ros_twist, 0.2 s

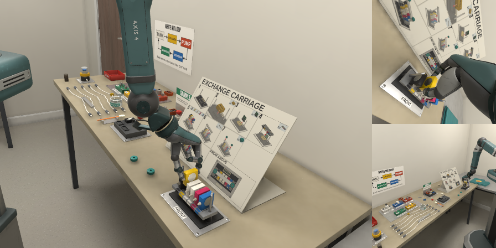R 171 -493 96, -29 -23 -93, 64 -77 -1, 23, tips 16 19 124, 15 70 125, 6 44 65. Base. Camera -479 -528 541, 90 8 -42, 12 -99 7

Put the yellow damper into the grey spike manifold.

twist: {linear: {x: -0.001, y: -0.002, z: -0.066}, angular: {x: 0.00, y: 0.00, z: 0.00}}
gripper: {position: 0.008}
thumb: {thumb_x: 0.000, thumb_y: 0.000, thumb_z: 0.000}
index: {index_x: 0.000, index_y: 0.000, index_z: 0.000}
middle: {middle_x: 0.000, middle_y: 0.000, middle_z: 0.000}
cmd_vel: {linear: {x: 0.000, y: 0.000}, angular: {z: 0.00}}
